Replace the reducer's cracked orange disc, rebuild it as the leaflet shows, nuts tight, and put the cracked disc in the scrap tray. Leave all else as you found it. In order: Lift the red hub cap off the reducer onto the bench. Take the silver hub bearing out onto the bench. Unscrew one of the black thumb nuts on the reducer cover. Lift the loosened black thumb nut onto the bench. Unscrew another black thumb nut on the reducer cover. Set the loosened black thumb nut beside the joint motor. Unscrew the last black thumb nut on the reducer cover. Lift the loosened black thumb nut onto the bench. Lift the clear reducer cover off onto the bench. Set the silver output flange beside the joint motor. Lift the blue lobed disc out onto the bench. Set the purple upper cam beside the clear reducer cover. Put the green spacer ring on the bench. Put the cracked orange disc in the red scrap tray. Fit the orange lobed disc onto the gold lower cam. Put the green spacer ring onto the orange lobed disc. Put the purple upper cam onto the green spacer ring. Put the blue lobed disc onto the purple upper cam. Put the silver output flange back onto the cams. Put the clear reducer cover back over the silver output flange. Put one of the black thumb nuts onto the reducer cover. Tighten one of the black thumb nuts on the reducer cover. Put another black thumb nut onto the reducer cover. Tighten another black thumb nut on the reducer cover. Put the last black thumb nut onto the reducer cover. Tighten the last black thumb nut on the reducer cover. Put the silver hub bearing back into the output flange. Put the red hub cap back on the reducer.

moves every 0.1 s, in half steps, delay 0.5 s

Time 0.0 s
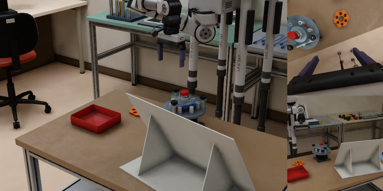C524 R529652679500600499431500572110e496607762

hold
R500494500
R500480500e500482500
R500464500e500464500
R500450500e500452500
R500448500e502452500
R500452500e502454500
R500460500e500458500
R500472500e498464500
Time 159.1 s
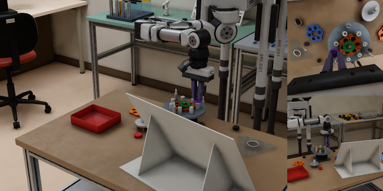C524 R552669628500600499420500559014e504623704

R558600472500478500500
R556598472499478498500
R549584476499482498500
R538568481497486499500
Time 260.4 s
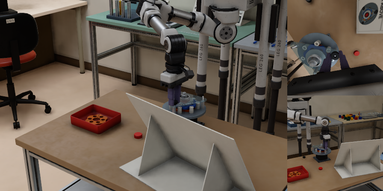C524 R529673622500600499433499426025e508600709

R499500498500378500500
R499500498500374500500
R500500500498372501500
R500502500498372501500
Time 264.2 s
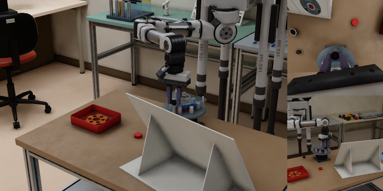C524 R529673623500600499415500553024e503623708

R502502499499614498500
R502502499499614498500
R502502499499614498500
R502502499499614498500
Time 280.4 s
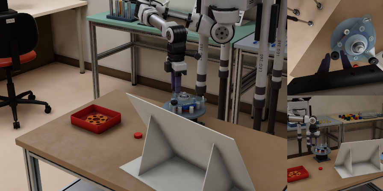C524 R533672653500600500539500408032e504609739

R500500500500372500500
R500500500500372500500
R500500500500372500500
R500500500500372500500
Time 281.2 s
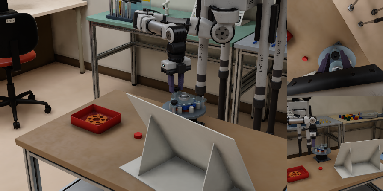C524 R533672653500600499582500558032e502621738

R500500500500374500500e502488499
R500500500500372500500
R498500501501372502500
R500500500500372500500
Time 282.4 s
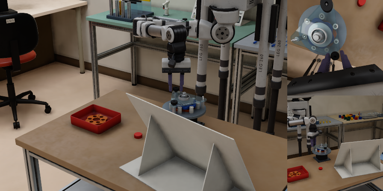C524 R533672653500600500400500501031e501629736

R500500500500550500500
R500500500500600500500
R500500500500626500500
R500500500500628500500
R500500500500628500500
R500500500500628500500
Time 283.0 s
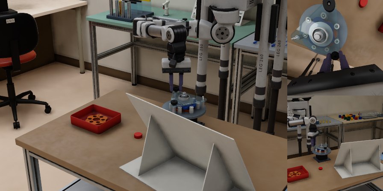C524 R533672653500600500400500502024e501629736

R500500500500628500500
R500500500500628500500
R500500500500626500500
R500500500500626500500e503480501
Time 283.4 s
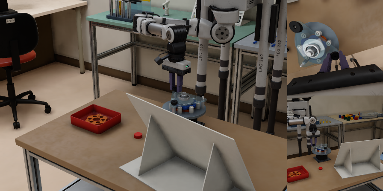C524 R533672653500600499437500578024e502625737

R500500500500628500500
R500500500500628500500
R500500500500628500500
R499500498500628500500
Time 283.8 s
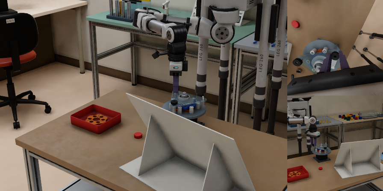C524 R533672653499600499522501598024e502619738

R499500498500628500500
R499500498500628500500
R499500498500628500500
R499500498499628498500
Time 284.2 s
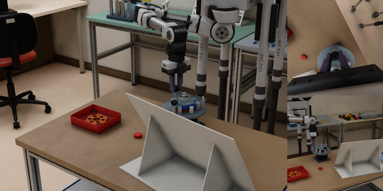C524 R533672654499600499590501545024e503614738

R499500498499628498500e511468502
R499500498500628500500e503492501
R499500498500628500500e498506501
R499500498500628500500
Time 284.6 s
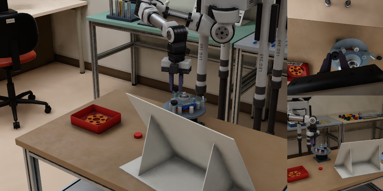C524 R533672654499600500591500458024e505607739

R499500498500628500500e500498500
R497500499500620500500e497508502
R498500501500578500500
hold
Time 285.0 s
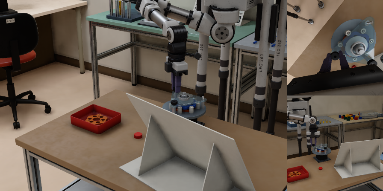C524 R533672653499600500523500403024e506602738

R500500500500506500500
hold
hold
R498500501500498500510
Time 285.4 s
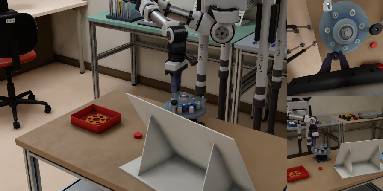C524 R533672653500600500442500418024e506602738

R498500501500500500509
R498500501500500500500
hold
R500500500
hold
R502500499500492500500
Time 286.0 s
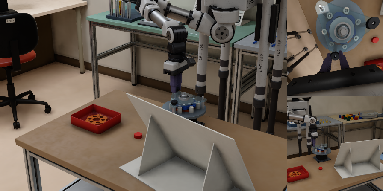C524 R533672653500600500438500422024e506602739

R500500500500450500500
R500500500498404501500
R500500500498378501500
R500500500500374500500
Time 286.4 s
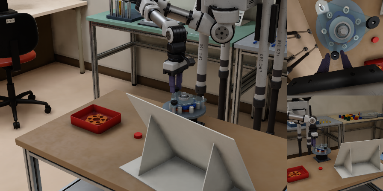C524 R533672654500600500438500422033e506602739

R500500500500372500500e491540497
R499500498500372500500
R500502500500372500500
R500500500500372500500
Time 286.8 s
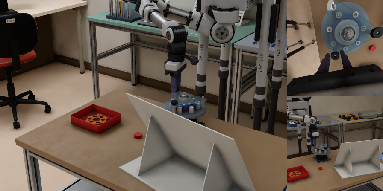C524 R533672653500600499466499406033e505604739

R500500500498372501500
R500500500498372501500
R500500500500372500500
R502500499500372500500
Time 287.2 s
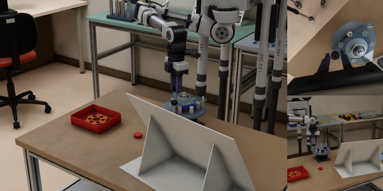C524 R533672653500600499552500415033e504612739

R500500500500374500500
R500500500500374500500
R500500500500372500500e497530495
R500500500500372500500
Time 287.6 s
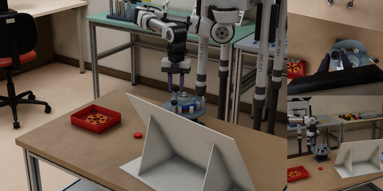C524 R533672653500600499599500488033e503617738

R500500500500372500500
R500500500498372501500
R500500500500372500500
R500500500500372500500e501484502
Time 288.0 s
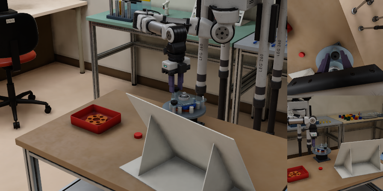C524 R533672653500600499572501570033e502622738

R500500500500374500500
R500500500498374501500
R500500500500372500500
R500502500500380500467
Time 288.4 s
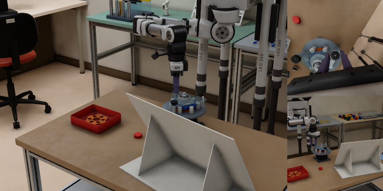C524 R533672653500600499490501599033e501627737

R500500500500422500500
R500500500500468500500
hold
hold
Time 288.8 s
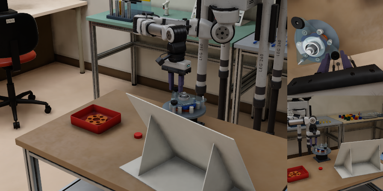C524 R533672653500600499416500554033e502626737

hold
hold
hold
R500500500500550500500
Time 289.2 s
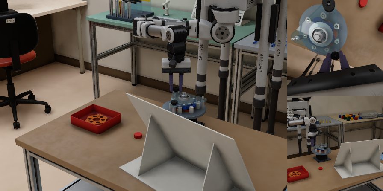C524 R533672653500600499400500500024e501629737

R500500500500600500500
R500500500500626500500
R500500500500626500500
R500500500502628499500
R500500500502628499500
R500500500502628499500
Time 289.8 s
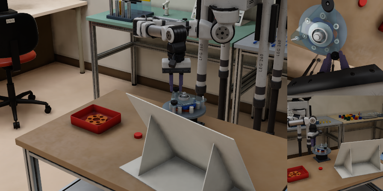C524 R533672653500600499401500511024e501628737

R500500500500628500500
R500500500502628499500
R502500499502628499500e503478501
R502500499502628499500
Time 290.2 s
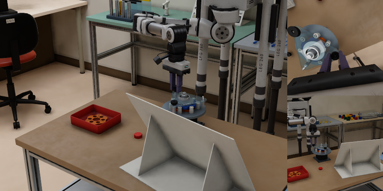C524 R533672653500600499446501584024e502624738

R501500497500628500500
R499500498500628500500
R499500498502628499500
R499500498502628499500e504476499
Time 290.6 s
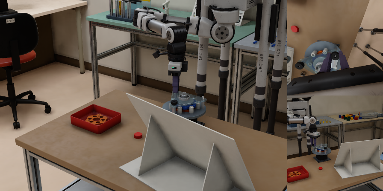C524 R533672653500600499532501595024e502618738

R499500498499628498500
R499500498499628498500
R499500498500628500500
R499500498500628500500
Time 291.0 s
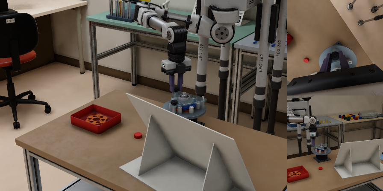C524 R533672654499600499594501534024e503612739

R499500498500628500500e506480498
R499500498500626500500e498504501
R499500498500626500500
R499500498500628500500e507478500
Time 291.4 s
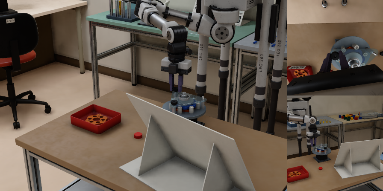C524 R533672654499600499585500448024e505607739

R499500498500620500500e500498500
R499500498500578500500e493520500
R499500498500532500500
hold
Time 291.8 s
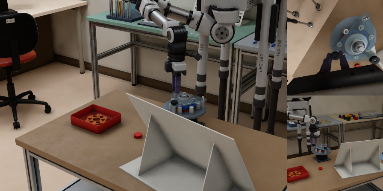C524 R533673653499600499512500401024e506602739

hold
R498500501500500500510
R498500501500500500508
hold
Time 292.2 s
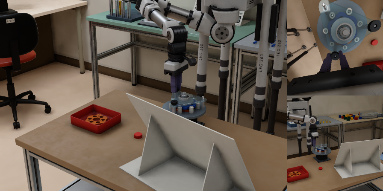C524 R533673653499600499440499420024e506602739

hold
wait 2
R502500499500490500500
R502500499500450500500
R500500500500404500500
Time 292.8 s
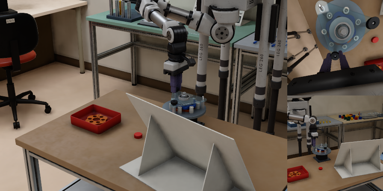C524 R533673653499600499437499422024e506603739

R500500500500378500500
R500500500500372500500
R500500500500372500500
R499500498500372500500
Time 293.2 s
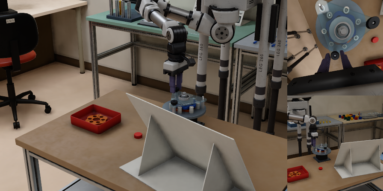C524 R533673653499600499439499421032e506603739

R500502500500372500500
R502500499500372500500
R500500500500374500500e493534500
R500500500498374501500
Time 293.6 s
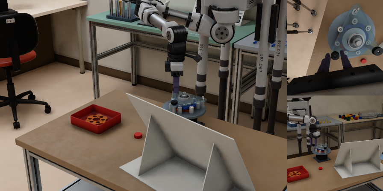C524 R533672653500600499510500401032e504608739

R500502500500372500500
R500500500500372500500
R500500500500372500500
R500500500500372500500
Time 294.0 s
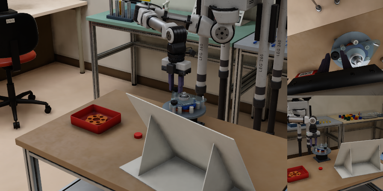C524 R533673653500600500584500446032e503614738

R500500500500372500500
R500500500500372500500
R500500500500372500500
R500500500500372500500
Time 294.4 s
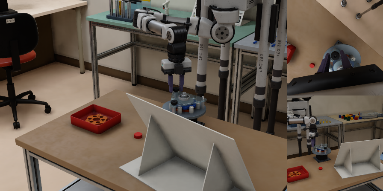C524 R533673653500600500595501532032e502620738

R500500500500374500500
R500500500500374500500e499496503
R500500500500372500500e501484502
R500500500500372500500
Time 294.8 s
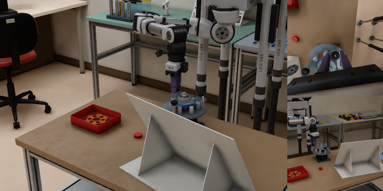C524 R533673653500600499534501594032e502624737

R500500500500372500500
R500500500500380500468
R500500500500422500500
hold
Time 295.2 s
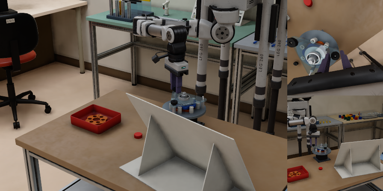C524 R533673653500600499448501585032e502627737

hold
R500500500500500500500
hold
hold
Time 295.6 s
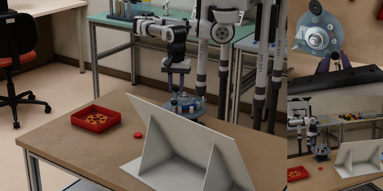C524 R533673653500600500401500514032e501627737

R500500500500550500500
R500500500500600500500
R500500500500626500500
R500500500500628500500
R500500500500628500500e501486502
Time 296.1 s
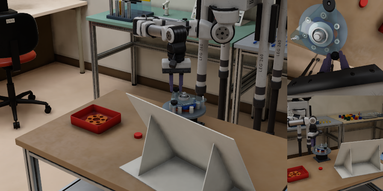C524 R533673653500600500400500500024e501628737

R500500500500628500500
R502500499500628500500
R502500499502628499500
R502500499502626499500
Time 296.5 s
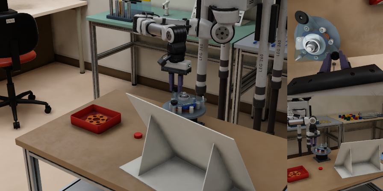C524 R533673653500600499421500562024e502625737

R502500499502626499500
R502500499500628500500
R502500499500628500500
R501500497500628500500
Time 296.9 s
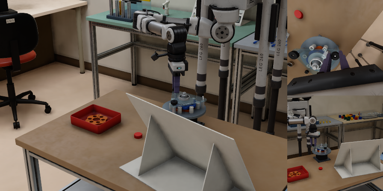C524 R533673653499600499499501600024e502622738

R501500497499628498500
R501500497499628498500
R501500497499628498500
R499500498501628497500e509474499
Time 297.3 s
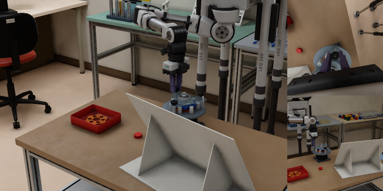C524 R533673654499600499578501563024e503616738

R499500498499628498500
R499500498499628498500
R499500498500628500500e507476500
R499500498500628500500e498502501
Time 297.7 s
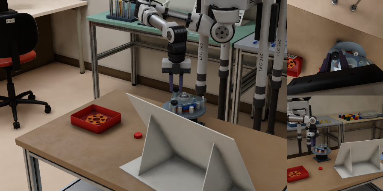C524 R533673654499600499598501479024e504609739

R499500498500628500500
R499500498500628500500e506480501
R499500498500620500500e506484501
R497500499500578500500
